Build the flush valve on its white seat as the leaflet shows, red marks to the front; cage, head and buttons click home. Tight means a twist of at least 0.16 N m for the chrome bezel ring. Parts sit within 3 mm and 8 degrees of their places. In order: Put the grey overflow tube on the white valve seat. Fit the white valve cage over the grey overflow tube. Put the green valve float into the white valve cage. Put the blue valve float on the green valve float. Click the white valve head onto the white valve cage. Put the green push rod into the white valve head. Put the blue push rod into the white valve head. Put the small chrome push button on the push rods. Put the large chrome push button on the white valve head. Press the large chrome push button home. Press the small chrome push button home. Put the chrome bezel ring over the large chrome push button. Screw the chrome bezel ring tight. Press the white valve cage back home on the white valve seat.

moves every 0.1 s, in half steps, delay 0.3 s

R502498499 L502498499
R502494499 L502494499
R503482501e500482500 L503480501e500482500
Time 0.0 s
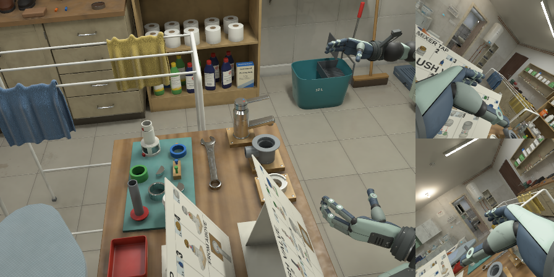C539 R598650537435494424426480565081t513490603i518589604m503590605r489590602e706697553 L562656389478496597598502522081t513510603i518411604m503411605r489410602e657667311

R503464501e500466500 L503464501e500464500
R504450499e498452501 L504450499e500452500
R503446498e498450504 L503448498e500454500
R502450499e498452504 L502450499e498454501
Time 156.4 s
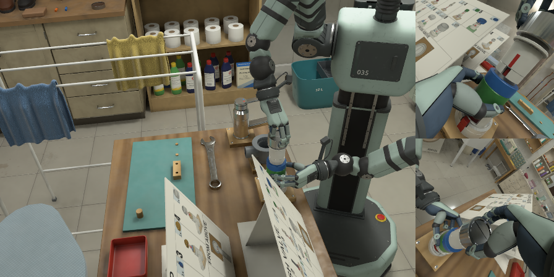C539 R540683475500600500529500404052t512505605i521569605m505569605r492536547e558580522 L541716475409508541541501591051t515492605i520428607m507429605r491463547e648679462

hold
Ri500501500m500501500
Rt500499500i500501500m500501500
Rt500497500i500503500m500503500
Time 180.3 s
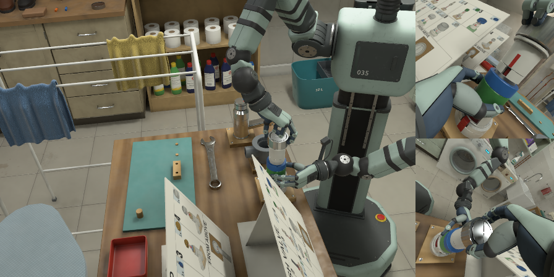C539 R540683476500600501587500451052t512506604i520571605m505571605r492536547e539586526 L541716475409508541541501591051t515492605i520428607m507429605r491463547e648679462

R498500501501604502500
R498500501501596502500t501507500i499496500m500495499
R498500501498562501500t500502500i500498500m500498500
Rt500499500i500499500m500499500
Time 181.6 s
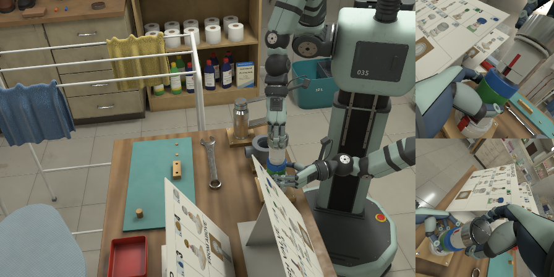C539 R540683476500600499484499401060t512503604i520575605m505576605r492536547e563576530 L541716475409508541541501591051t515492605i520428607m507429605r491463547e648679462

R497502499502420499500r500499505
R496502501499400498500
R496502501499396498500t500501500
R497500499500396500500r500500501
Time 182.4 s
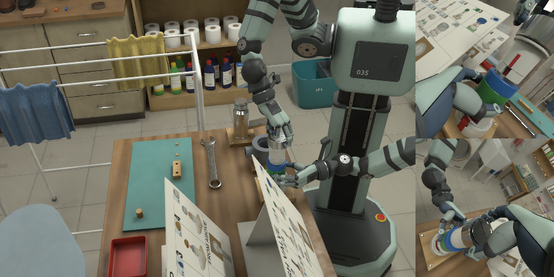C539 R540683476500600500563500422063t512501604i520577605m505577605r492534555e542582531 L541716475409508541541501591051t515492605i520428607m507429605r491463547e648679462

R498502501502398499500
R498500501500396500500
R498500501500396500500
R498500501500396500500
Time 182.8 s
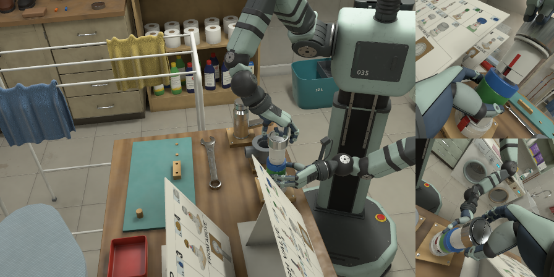C539 R540683476500600500599500487063t513502604i520577605m505577605r492534555e538590521 L541716475409508541541501591051t515492605i520428607m507429605r491463547e648679462

R498502501502398499500
R497502502502396499500
R498500501500404500500
R500500500500438500500
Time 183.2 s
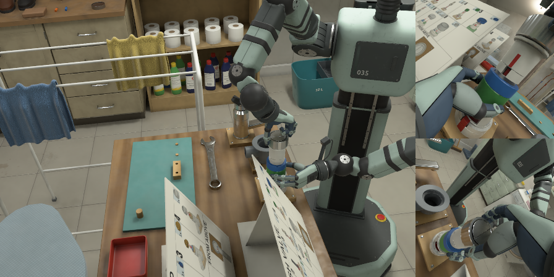C539 R540683476500600499581501558063t513502604i520577605m505577605r492534555e544596508 L541716475409508541541501591051t515492605i520428607m507429605r491463547e648679462

R498500501
hold
Rt500502500i499498500m500498500
R497500499500500500500t500505500i499495500m500495500
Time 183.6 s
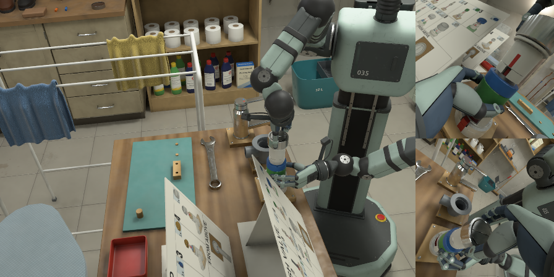C539 R541683476500600500531500595063t513502604i520577605m505577605r492534555e563599497 L542716475409508541541501591051t515492605i520428607m507429605r491463547e647679462

Rt500505500m500495500
Rt500505500i500495500m500495500
R497502502t500499500i500495500m500495500
Rt500502500i500499500m500499500
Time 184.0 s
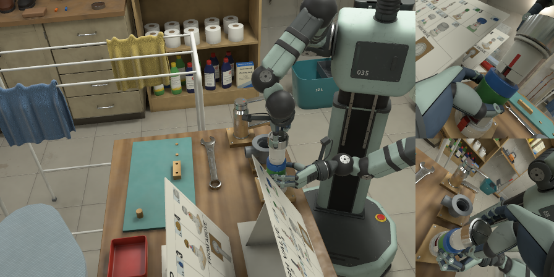C539 R540683476500600500529500596059t513504604i520575605m505575605r492534555e564600496 L541716475409508541541501591051t515492605i520428607m507429605r491463547e648679462

Rt500507500i500498500m500498500r500500499
Rt501513500i500497500m500497499r500500497
R497502499500508500500t501513499i500495500m500495499
R498502501500542500500t501513499i500494500m500494499
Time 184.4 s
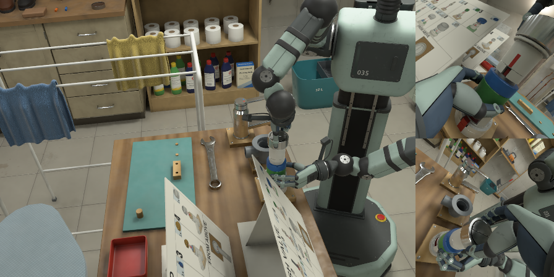C539 R540683476500600500529500596055t513505604i520572605m505572605r492534555e564600496 L541716475409508541541501591051t515492605i520428607m507429605r491463547e648679462

R498502501500580500500i499494500r500500498
R497502502499600498500r500500498
R497502502500604500500r500500498
R498502501500604500500
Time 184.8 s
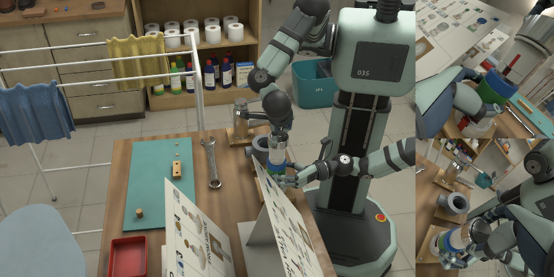C539 R540683476499600500547500588052t513507604i520572605m506572605r492534552e559599498 L541716475409508541541501591051t515492605i520428607m507429605r491463547e647679462

R499502498500604500500r500500498
R499502498500604500500
R498502501500604500500
R500502500500604500500r500501499
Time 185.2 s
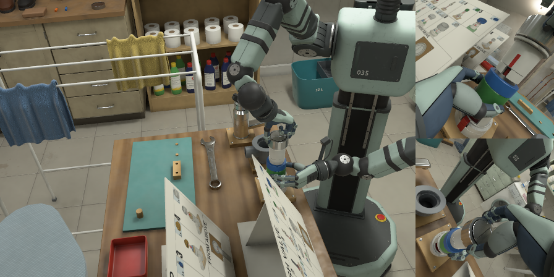C539 R540683476500600500595500533052t512507604i520572605m505572605r492534550e541595510 L541716475409508541541501591051t515492605i520428607m507429605r491463547e648679462

R499502498500604500500
R497502499498604501500
R498502501498604501500r500501499
R498502501501604502500
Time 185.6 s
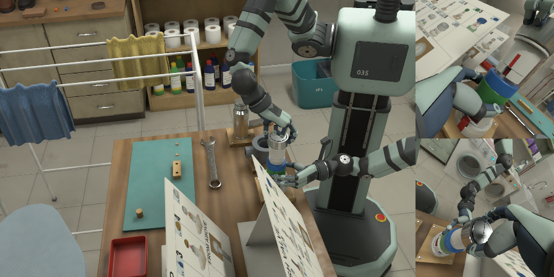C539 R540683476500600501591500459052t512507604i520572605m505572605r492534548e538588523 L541716475409508541541501591051t515492605i520428607m507429605r491463547e648679462

R497502499501604502500
R497502499501604502500
R498500501498596501500t502509500i499495500m500495500
R498500501498562501500t500503500i500498500m500498500
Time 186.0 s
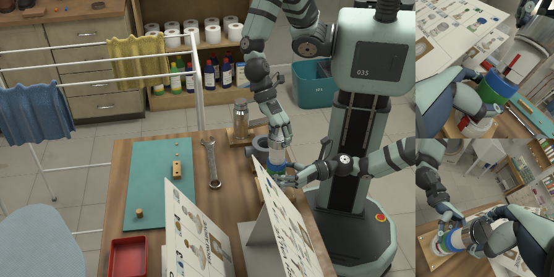C539 R541683476500600500539500408052t512507604i520572605m505572605r492536547e545581532 L541716475409508541541501591051t515492605i520428607m507429605r491463547e648679462

Rt499499500i499500500m500500499
R496502501i500501500m500500499
Rt500499500m500501500
Rt500499500i500501500
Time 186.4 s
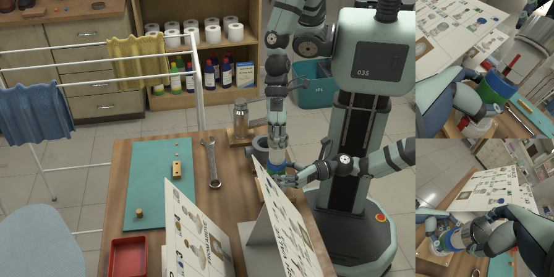C539 R541683476500600499484499401053t512507604i520573605m505573605r492536547e561576530 L541716475409508541541501591051t515492605i520428607m507429605r491463547e647679462

Rt500497500i500502500m500503500
Rt500496500i500504500m500503500
hold
Rt500497500i500501500r500499503
R497500499500494500500t501499500r500498505
R500500500502460499500r500498505
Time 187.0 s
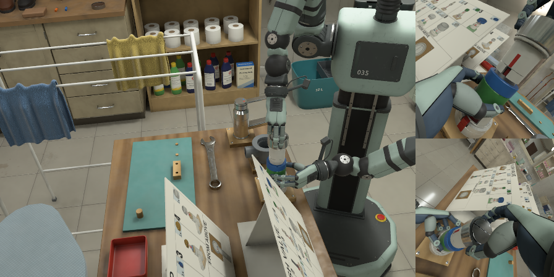C539 R540683476500600500484500401062t512503604i520577605m506577605r492536547e562576530 L541716475409508541541501591051t515492605i520428607m507429605r491463547e648679462

R498502501502420499500r500499505
R496502501499398498500
R494502499499394498500
R497500499500396500500
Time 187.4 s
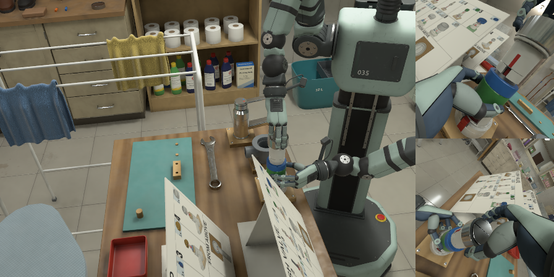C539 R541683476500600501503501400063t513501604i520578605m506577605r492533552e558576531 L541716475409508541541501591051t515492605i520428607m507429605r491463547e647679462

R500500500500396500500
R500500500499396498500
R497502499502396499500r500500501
R497502502502396499500
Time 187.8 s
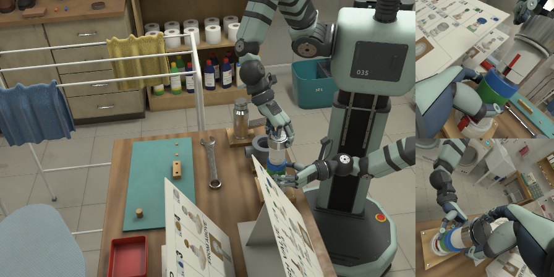C539 R540683476499600500570500429063t513501604i520577605m506577605r492533555e541583532 L541716475409508541541501591051t515492605i520428607m507429605r491463547e648679462

R498502501502396499500
R498502501500396500500
R498500501500396500500
R498500501500396500500
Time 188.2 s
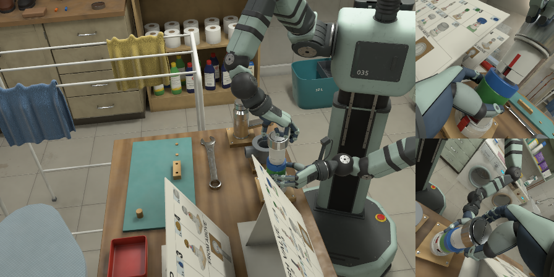C539 R540684476500600500600500496063t513501604i520577605m506577605r492533556e537590521 L541716475409508541541501591051t515492605i520428607m507429605r491463547e648679462

R498500501502396499500
R498502501500396500500
R498502501500404500500
R500500500500438500500
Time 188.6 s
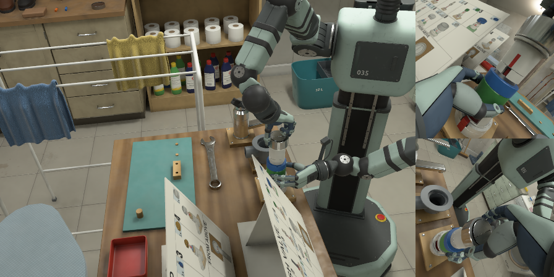C539 R540684476500600499576500565063t513501604i520577605m506577605r492533556e544596508 L541716475409508541541501591051t515492605i520428607m507429605r491463547e648679462

R498500501500476500500
hold
Rt500502500i500498500m500498500
Rt500505500i500495500m500495500
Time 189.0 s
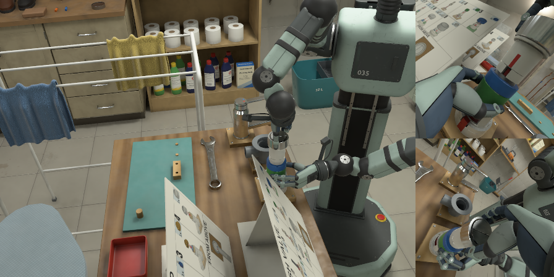C539 R541684476500600500530500596063t513501604i520577605m506577605r492533556e563599497 L541716475409508541541501591051t515492605i520428607m507429605r491463547e647679462

R497500499t500505500i500495500m500495500
Rt500505500i500495500m500495500
Rt499500500i500495500m500495500
Ri500499500m500500501
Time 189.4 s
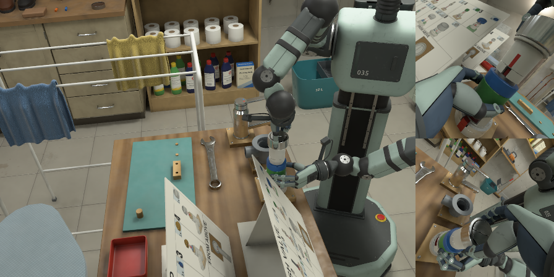C539 R540684476500600500529500596058t513504604i520574605m505574605r492533556e564599496 L541716475409508541541501591051t515492605i520428607m507429605r491463547e648679462

Rt500505500i500499500m500499500r500500499
Rt501511500i500497500m500497499r500500498
Rt501514500i499495500m500494499r500500497
hold
Ri499494499m500493499r500500498
Rt501512499i500494500r500500498
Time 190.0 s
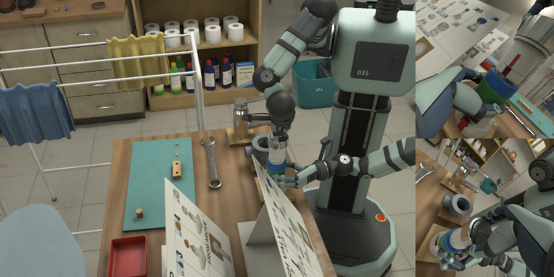C539 R540684476500600500530500596053t513506604i520572605m505573605r492533554e564599496 L541716475409508541541501591051t515492605i520428607m507429605r491463547e648679462

Rr500500498
R498502501502508499500r500500498
R498502501500546500500
R497502502500586500500r500500498
R497502502500608500500
R497502499500614500500
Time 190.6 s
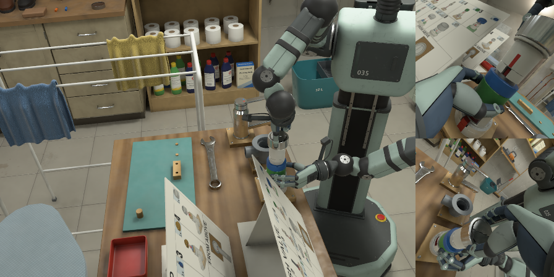C539 R540684476500600500531500595053t513506604i520571605m506572605r492533551e563599497 L541716475409508541541501591051t515492605i520428607m507429605r491463547e647679462

R499502498500614500500r500501499
R497502499499614498500
R498502501499614498500
R498502501500608500500
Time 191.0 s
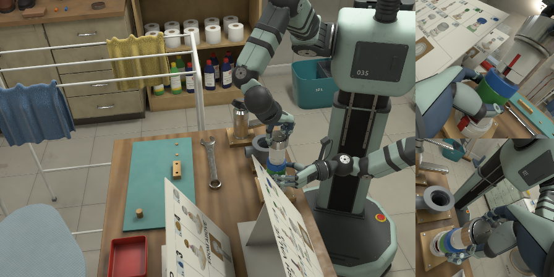C539 R540684476499600500585501553052t512506604i520571605m506572605r492533549e543596508 L541716475409508541541501591051t515492605i520428607m507429605r491463547e648679462

R498502501500568500500t502512500i499494500r500501499
R497502499500524500500
R497502499500504500500
hold
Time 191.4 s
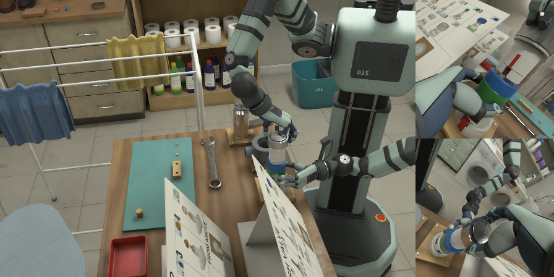C539 R540684476500600500597500475053t512506604i520571605m506572605r492534548e538589522 L541716475409508541541501591051t515492605i520428607m507429605r491463547e648679462

hold
R498502501500528500500t502515499i499493499m500493499r499501500
R498504501500556500500t503521498i499490499m500490499
R498502501500564500500t503521497
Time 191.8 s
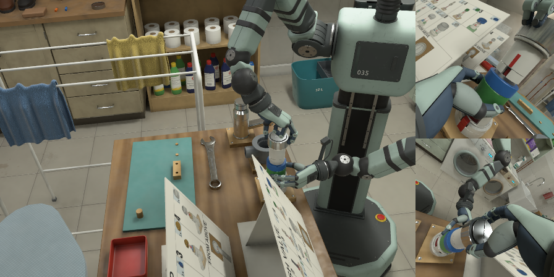C539 R540684476500600500593500464053t513506605i520571606m505572605r492535547e538588524 L541716475409508541541501591051t515492605i520428607m507429605r491463547e648679462

R498502501500558500500t504522497i498490499m499489498
R497504499500550500500
R497504499500542500500
R497502499500536500500t508521497
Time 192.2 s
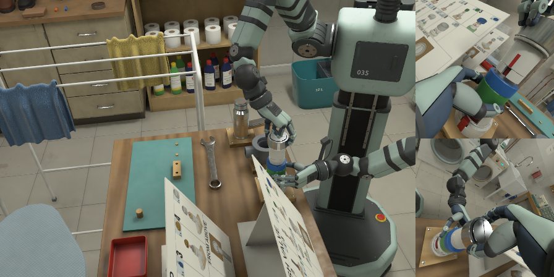C539 R540684476500600500579500438052t511507605i521571605m506572605r491536547e539585529 L541716475409508541541501591051t515492605i520428607m507429605r491463547e648679462

R497502499500530500500
R497502499500520500500
Rt510522497i498490499
hold
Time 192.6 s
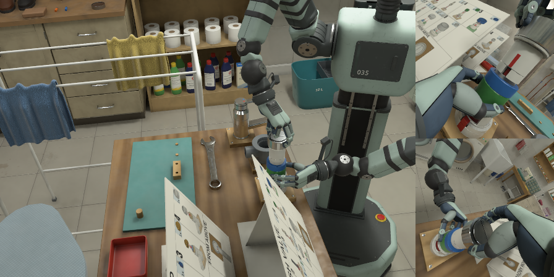C539 R541684476500600500556500417051t509507604i520570605m505572605r491536547e543582532 L541716475409508541541501591051t515492605i520428607m507429605r491463547e648679462

Rt512522498
Rt509516499i498492500m499492499
Rt503506500i499497500m500497500
Rt499500500i500501500m500501500
Rt500499500
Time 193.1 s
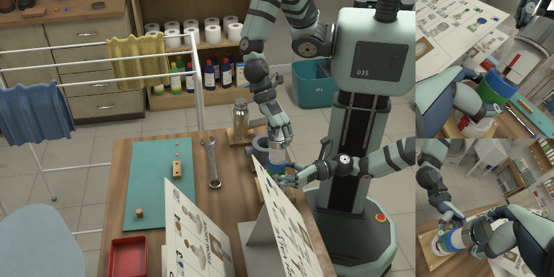C539 R540684476500600500550500413051t508507604i521571605m505572605r491536547e544581532 L541716475409508541541501591051t515492605i520428607m507429605r491463547e648679462

Ri500501500m500501500
Rt501499500i500501500m500501500
Rt501497500i500503500m500503500
Rt502493500i499506500m500506500r500499502
Rt503491500i499509500m500509500r500499504
Rt503494500m500506500r500499504
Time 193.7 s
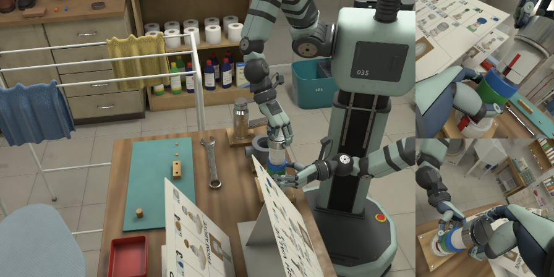C539 R541684476500600500549500413056t508505604i521573605m505574605r491536547e544581532 L541716475409508541541501591051t515492605i520428607m507429605r491463547e648679462

Rt503498500r500499505
hold
Rr501499503
hold
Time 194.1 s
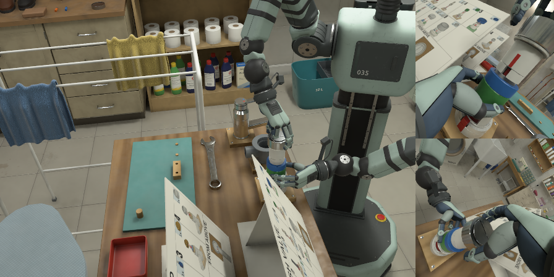C539 R541684476500600500549500413073t511497604i520582605m505582605r491535551e544581532 L541716475409508541541501591051t515492605i520428607m507429605r491463547e648679462

hold
R497492499r500500501
R498478501
R496458505502500499500
R494444512504500495500e533480523
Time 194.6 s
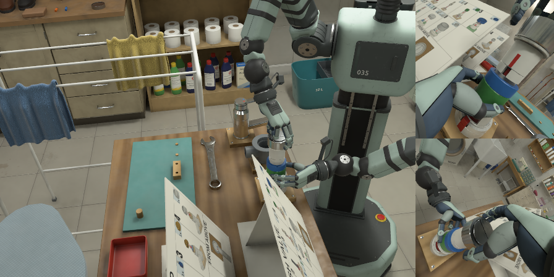C539 R541684476500600500549500413072t512497604i520582605m505582605r492534555e544581532 L541716475409508541541501591051t515492605i520428607m507429605r491463547e648679462

R485440530509500484500e529484517 L497512499
R478448549512500475500e510492515 L497510499
R477460555513500474500e492500513 L497504499
R478470549513500476500e485502510 L497500499
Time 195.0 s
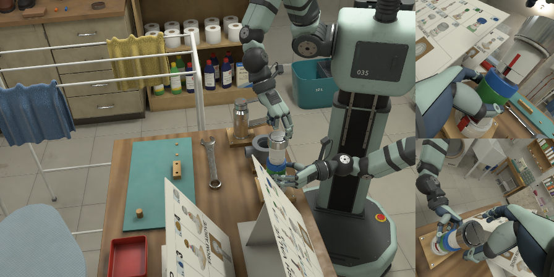C539 R540674478502600502549500413072t512497604i520582605m505582605r492534556e548578537 L541716475409508541541501591051t515492605i520428607m507429605r491463547e648679462

R485480535510500483500e486504505 L497496499
R493488522506500488500e490504500 L499494498
R498494511e495502496
hold
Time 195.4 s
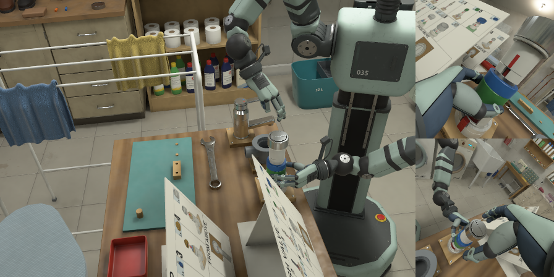C539 R536666488519598511548500413072t512497604i520582605m505582605r492534556e549577540 L541716475409509541541500591051t514492604i520428607m506429605r491463547e648679462

L502500503
hold
hold
hold
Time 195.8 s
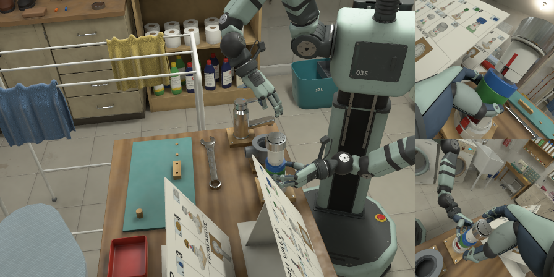C539 R535665490523596513548500413072t512497604i520582605m505582605r492534556e547577540 L541715475409509541541499591051t515492604i519427607m505429605r491463547e648678461

R506498501
hold
R506498501
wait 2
L501498502
